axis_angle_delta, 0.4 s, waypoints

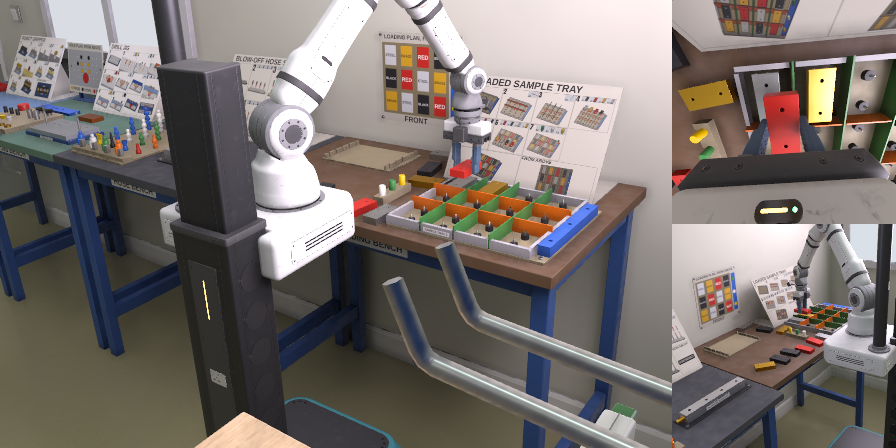R 521 -197 89, -1 0 -100, -2 -100 0, 42. Base. Camera -988 -978 673, 71 58 -40, 61 -79 -6

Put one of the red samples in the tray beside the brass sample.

position: 1.6 -13.3 -0.7; rotation: -0.59 -0.39 -0.71 0.7; gripper: 3.2
base: 0.0 0.0 0.0
